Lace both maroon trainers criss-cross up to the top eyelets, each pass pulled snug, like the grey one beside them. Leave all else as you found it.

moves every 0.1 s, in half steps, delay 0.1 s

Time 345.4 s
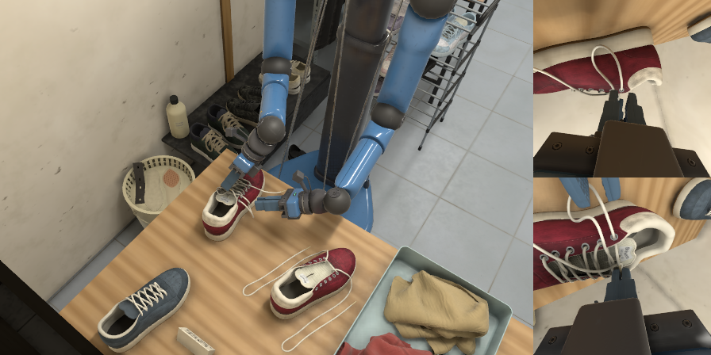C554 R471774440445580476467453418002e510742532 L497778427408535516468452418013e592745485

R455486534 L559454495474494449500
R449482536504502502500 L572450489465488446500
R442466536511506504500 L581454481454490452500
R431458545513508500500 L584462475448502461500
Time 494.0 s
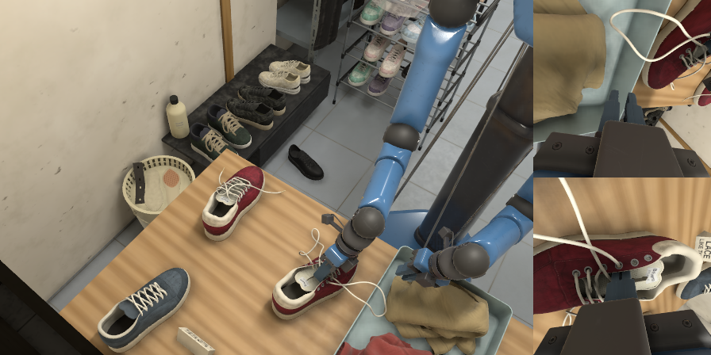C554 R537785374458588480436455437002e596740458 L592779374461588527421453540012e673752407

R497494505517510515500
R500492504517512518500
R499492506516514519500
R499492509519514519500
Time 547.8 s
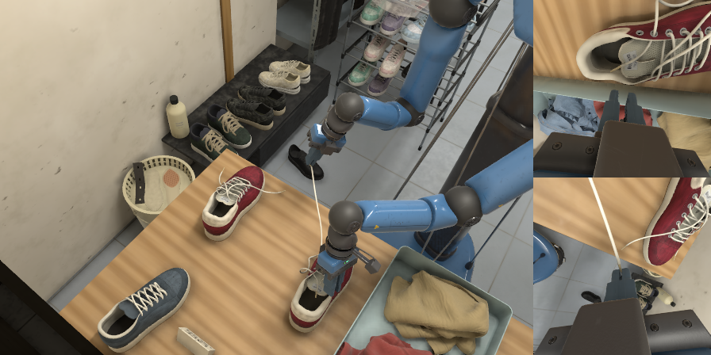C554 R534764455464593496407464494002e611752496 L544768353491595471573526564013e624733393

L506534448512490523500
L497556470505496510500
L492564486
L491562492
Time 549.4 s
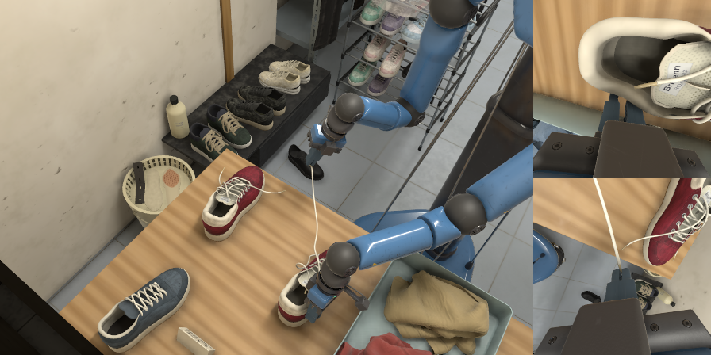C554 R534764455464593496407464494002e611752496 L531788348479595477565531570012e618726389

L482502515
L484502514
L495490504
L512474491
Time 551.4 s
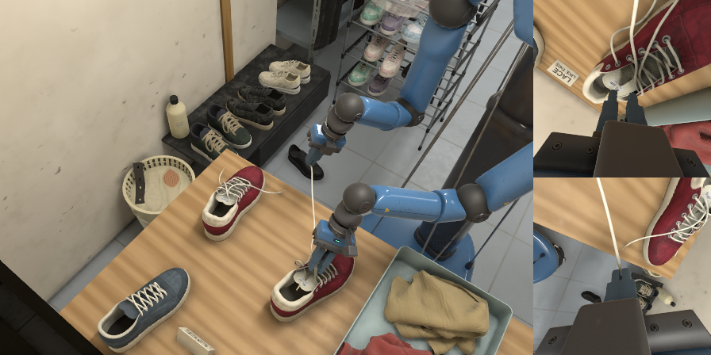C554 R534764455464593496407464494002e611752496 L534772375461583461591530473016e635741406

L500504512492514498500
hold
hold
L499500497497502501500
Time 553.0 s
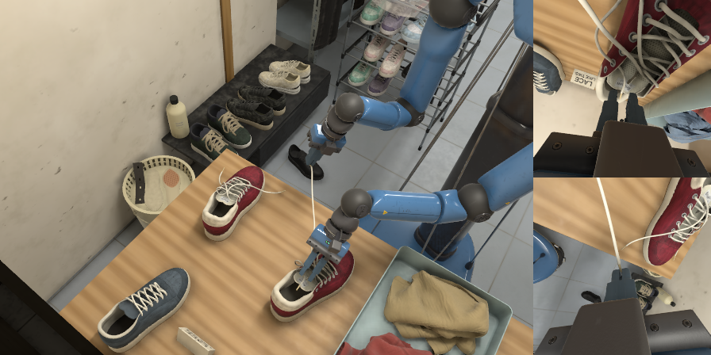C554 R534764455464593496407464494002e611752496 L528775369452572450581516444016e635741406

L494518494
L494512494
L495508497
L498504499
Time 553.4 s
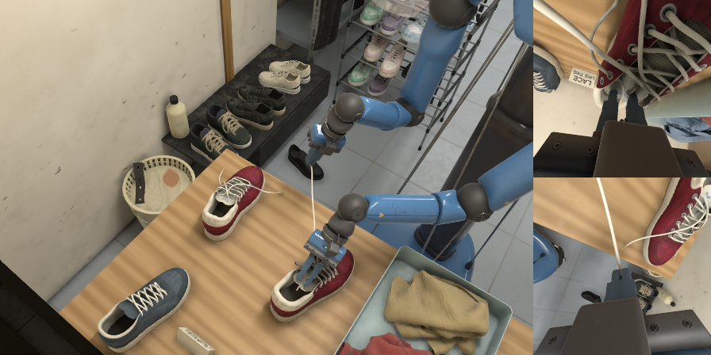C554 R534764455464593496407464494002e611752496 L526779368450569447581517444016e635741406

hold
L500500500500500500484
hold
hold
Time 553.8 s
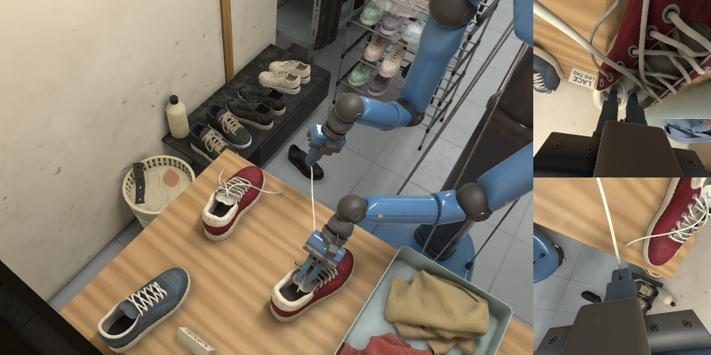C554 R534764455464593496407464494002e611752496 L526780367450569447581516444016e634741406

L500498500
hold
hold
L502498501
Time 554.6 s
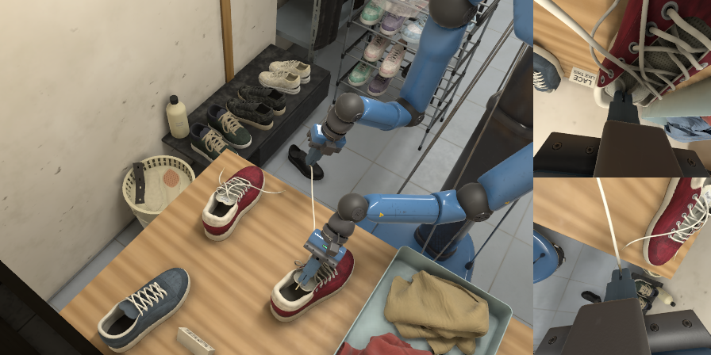C554 R534764455464593496407464494002e611752496 L526778368450569447581516444001e635741406

L511482505
hold
hold
hold
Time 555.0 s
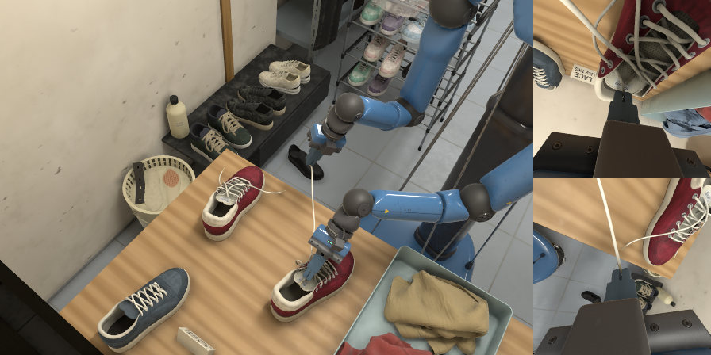C554 R534764455464593496407464494002e611752496 L529774369450569447581517444001e637742407

hold
hold
L512482503503490502500
L526466504509478505500
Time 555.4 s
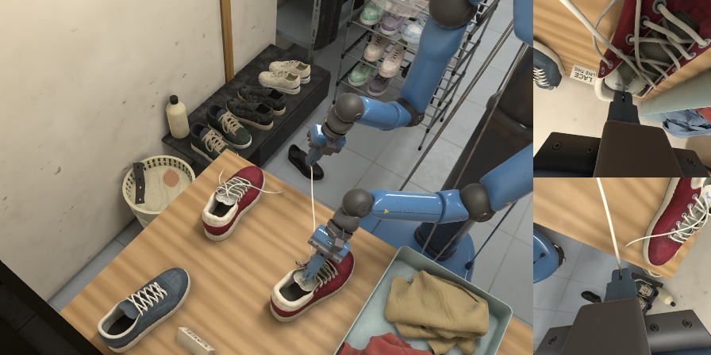C554 R534765455464593496407464494002e611752496 L528774369450569447581516444001e637742407

L537464497514462508500
L543472486515448509500
L545480476513442510500
L544488470511440509500
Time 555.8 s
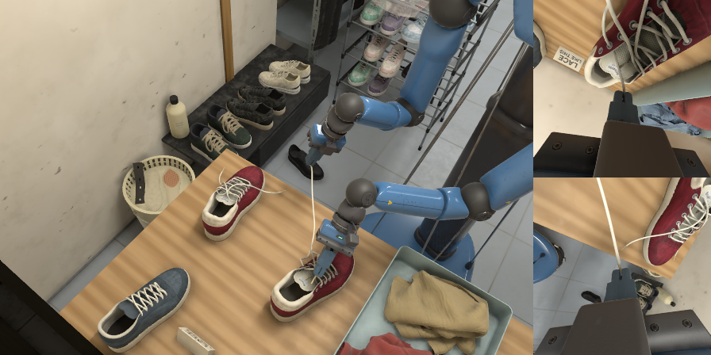C554 R534764455464593496407464494002e611752496 L537767367464572440593527476001e636742408

L540490468508438510500
L541492471504438512500
L540492473502442513500
L536492475500448512500
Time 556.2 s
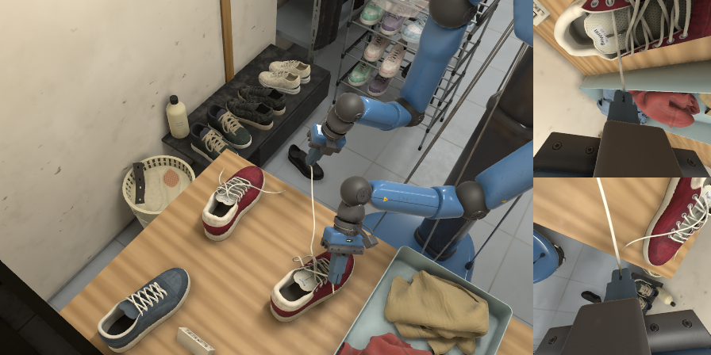C554 R534765455464593496407464494002e611752496 L546765361487573433591535521001e631739407

L525492482499462509500
L516496489500476504500
L509498494499488502500
hold
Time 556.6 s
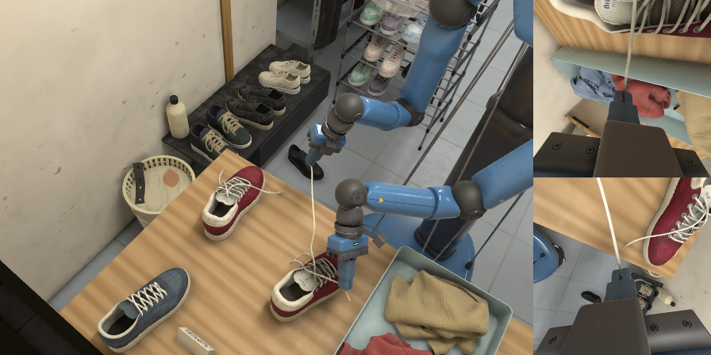C554 R534764455464593496407464494002e611752496 L551764357500572431581540542001e629738406

hold
L499500502500500500500
hold
hold
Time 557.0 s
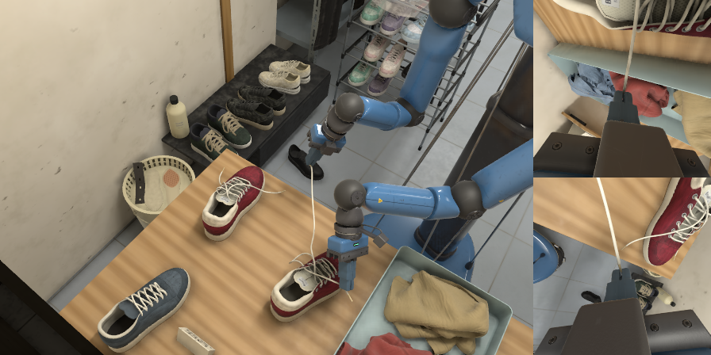C554 R534764455464593496407464494002e611752496 L551764357501572431580541543001e629738406

hold
hold
L520496479506500501500
R497498498 L541492455510498503500
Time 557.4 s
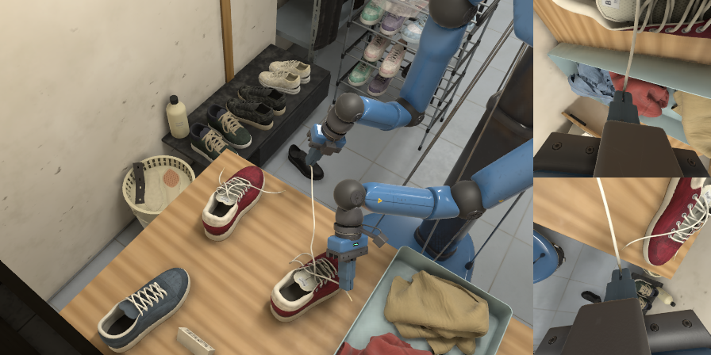C554 R534765455464593496407464494002e611752496 L551764357501573431581540543001e630738405

R477496491503492502500 L560488436513498506500
R454494484509484505500 L570486423515500507500
R422490474514474508500 L576488417513500506500
R397486466516464512500 L572488420512500507500
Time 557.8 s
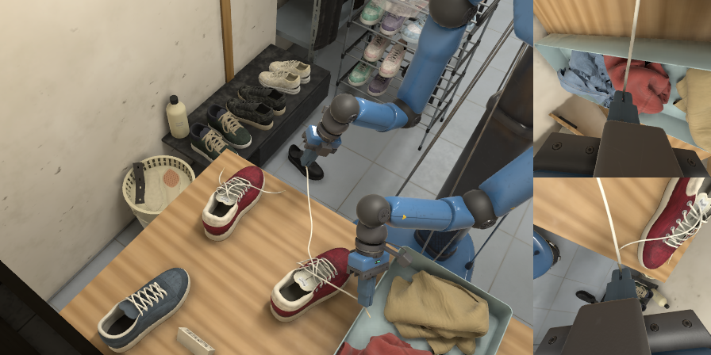C554 R526764453462593497409462485002e603751491 L565762342498579439578539548001e640743398

R385486463519462514500 L563488431509502508500
R386486464522462513500 L551490442505502508500
R405484471517468510500 L541492455
R428484480511476509500 L532494466501500503500
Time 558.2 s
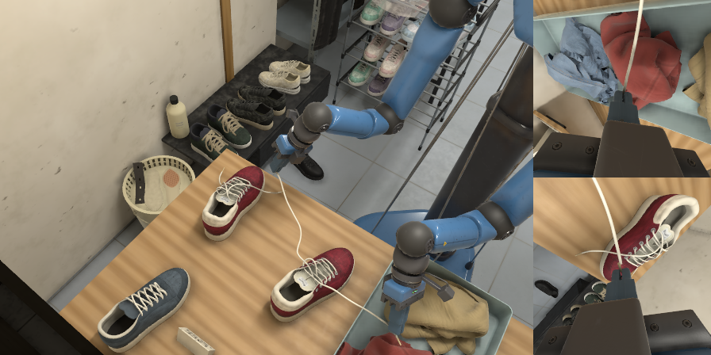C554 R504761446456590499419459457002e590747483 L577760329493583444577540550001e646745395

R448486489508482507500 L526496476502500501500
R460486497504488505500 L521496480502500501500
R477490500502494504500 L513498487
L505500496
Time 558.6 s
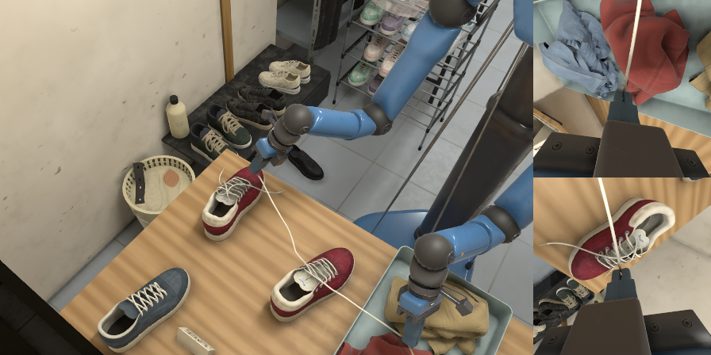C554 R492758443452588498428459444002e582743480 L583759322491583445576541550001e649745393

hold
R503498499
hold
hold
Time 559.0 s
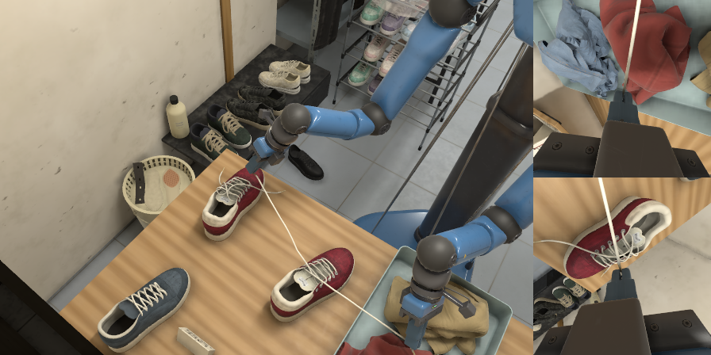C554 R491758443451587498429459443002e581743479 L584759322491583445576541550001e649745393

hold
hold
hold
hold
hold
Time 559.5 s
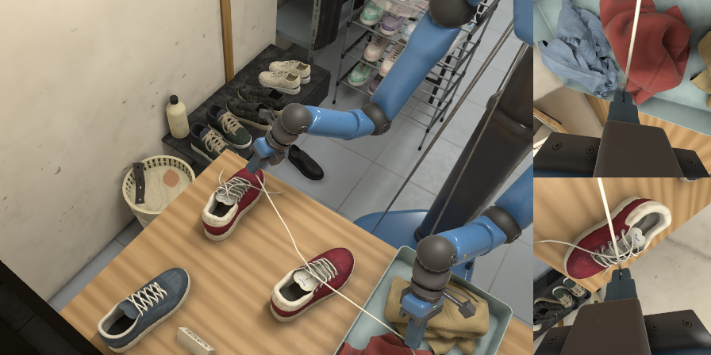C554 R491758443451587498429459443002e581743479 L584759322492583445576541550001e649745393

R516514493496506491500 L512504519504492505500
R533530485493512481500 L525512541509482508500
R552546476489520472500 L538522565513472510500
R568562469488530465500 L550528584515464514500
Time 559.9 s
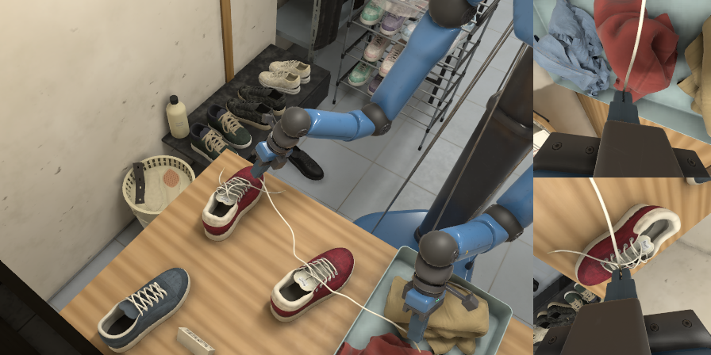C554 R497764439462593497419466452002e582743479 L588761330494586449567541562001e653747396

R578570463489536461500 L551530589516460517500
R579574462493536458500 L543526584517456518500
R577576465498536461500 L523520570517446522500
R569578471500534469500 L502514555517438529500
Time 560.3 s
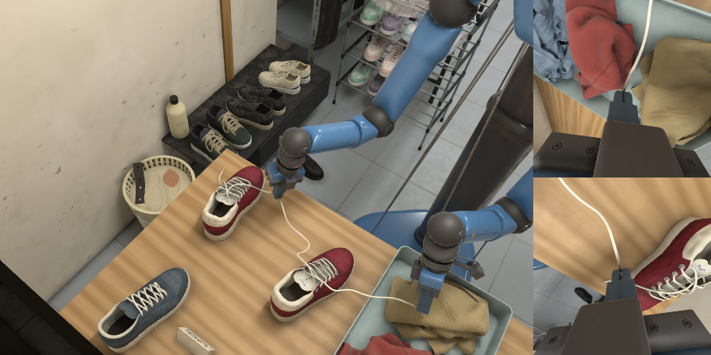C554 R512778432487599498404487475002e583743477 L597766346497590457541540582001e661750403

R557580483500528481500 L484508542518432536500
R545580495499522490500 L475504534518428539500
R536572503500516496500 L471500529519426537500
R525560506500512500500 L469498528521424534500
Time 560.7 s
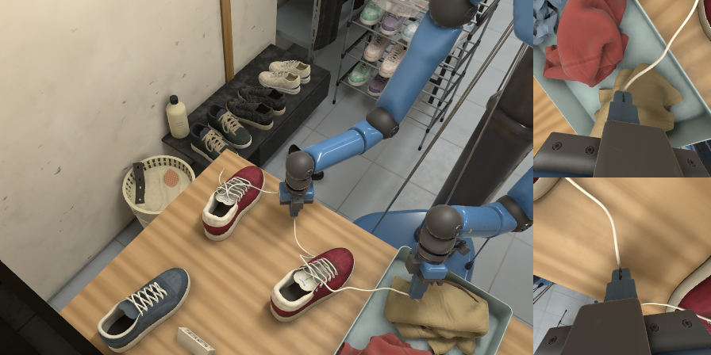C554 R525797430500600500400500496002e588745478 L592768356491594467476530592001e662750404

R512548507 L467500527522424532500
R502536508500502500514 L468500525524424531500
R499520506 L468500525526424530500
R501502503 L467500527527424528500
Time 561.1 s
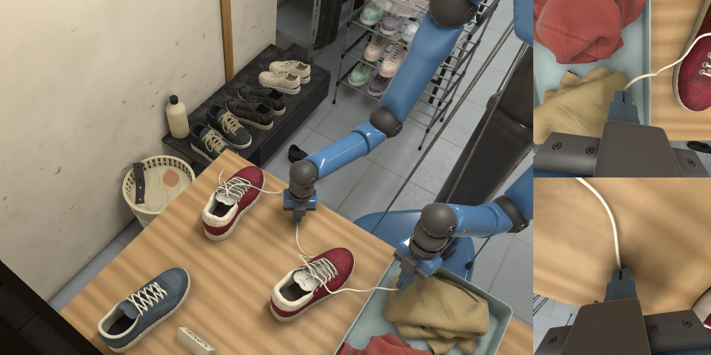C554 R526806431500600500400500499002e590746479 L586768361485596476429507570001e660750403

R504478500 L465500523530424523500
R507456500498502499500 L461502518536426517500
R517436499494518499500 L453506509542432512500
R527430498487540494500 L447508496547440507500
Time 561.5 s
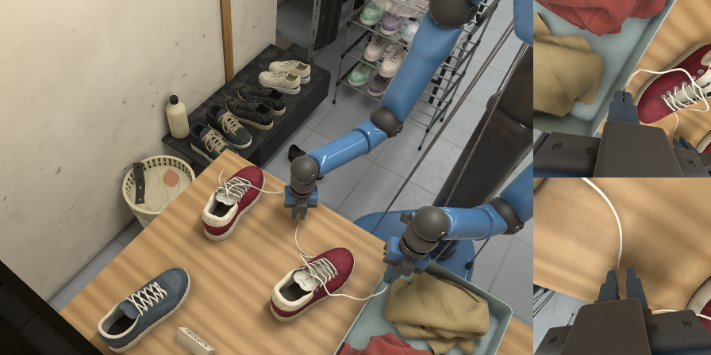C554 R528799431500600499400500501016e590746480 L578769366480598491404482520001e655749401

R535444496481558489500 L443510482553452504500
R541462494480572483500 L439514473557460499500
R544472494480576479500 L439514465557468499500
R544474494480576476500 L439514461557472502500
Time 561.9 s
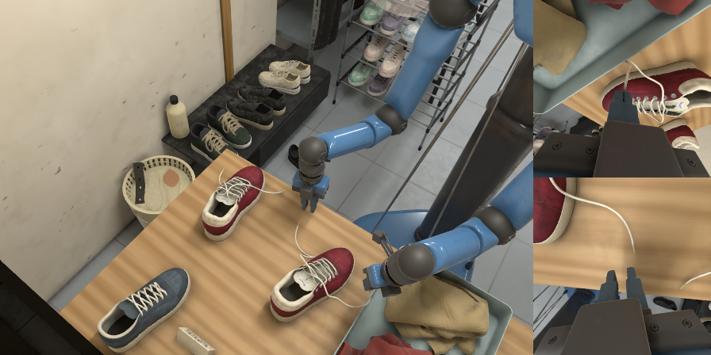C554 R537787430506598482415515551016e597749486 L563772360477593527405484474001e640740386

R544474494480576471500 L440514459556470504500
R544474494482574468500 L441514462553466504500
R541474494484566469500 L446516477542458504500
R536478494485558470500 L454514491526454504500
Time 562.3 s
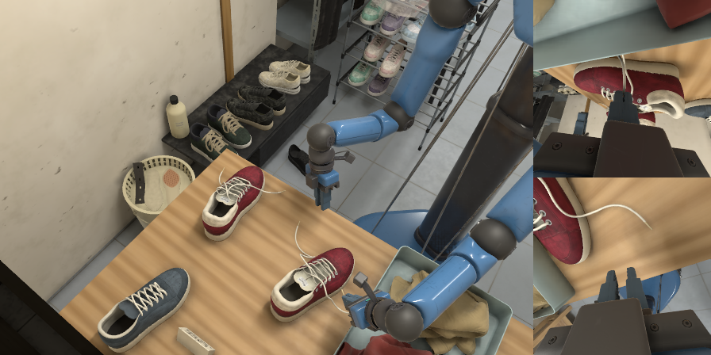C554 R545782429512593465454536581016e602750490 L551775353466578553414496450001e633732375

R525484497491542476500 L468512502510460503500
R517490499496526484500 L479508508503470502500
R507494500498512492500 L489504507499484502500
hold
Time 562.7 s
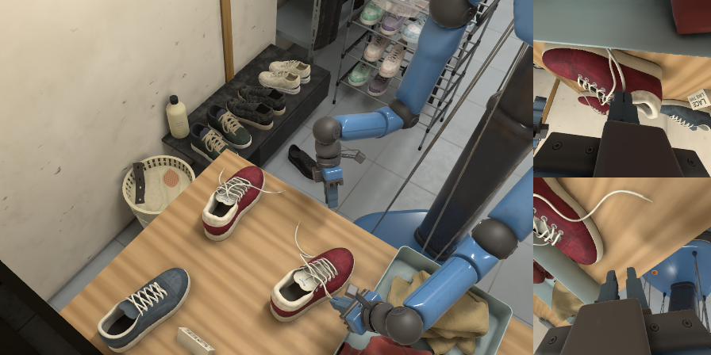C554 R550779428514589456484546587016e607751493 L545777354451573548430501429001e635733376

L500502500500500500500
hold
L500500500
hold
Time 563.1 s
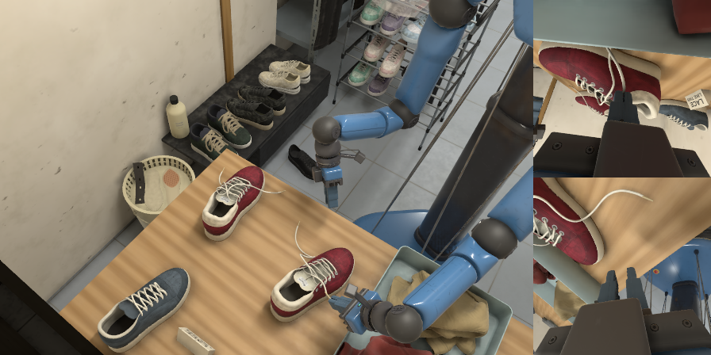C554 R550779428515588456485546587016e607751494 L544777353451573548431500428001e635734376

hold
hold
hold
hold
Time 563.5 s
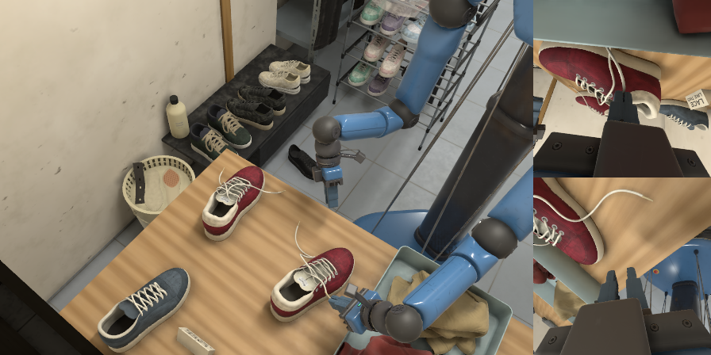C554 R550779428515588456485546587016e607751494 L544777354451573548431500428001e635734376

L499500502497490489500
L499500506495480478500
L498498508492474474500
L496498507493474473500
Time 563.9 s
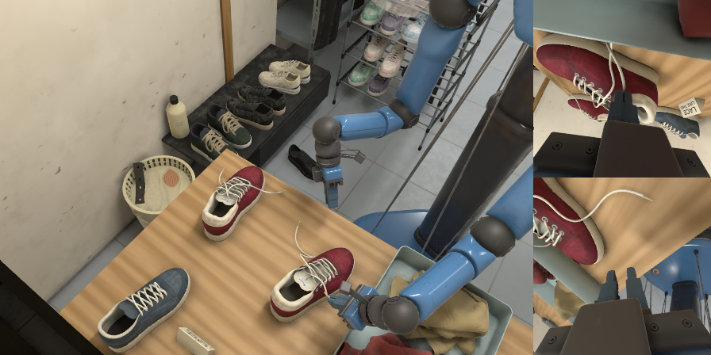C554 R550779428515588456485546587016e607751494 L544777354455579541438505422001e635735378

L495500509493474473500
L493500508494478475500
L492502505496486484500
L495502504498492492500
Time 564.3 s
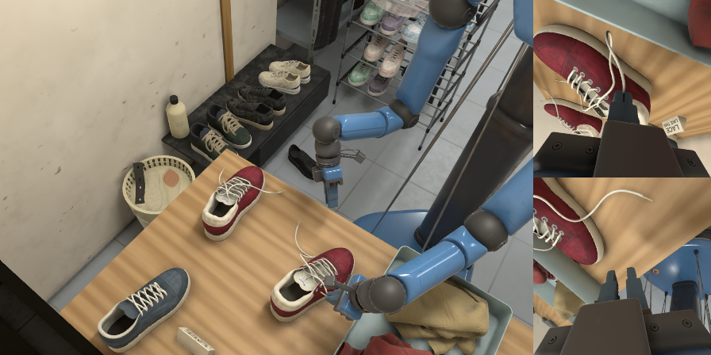C554 R550779428515588456485546587016e607751494 L543777356465589529456512411001e631733381

hold
hold
hold
L500500500
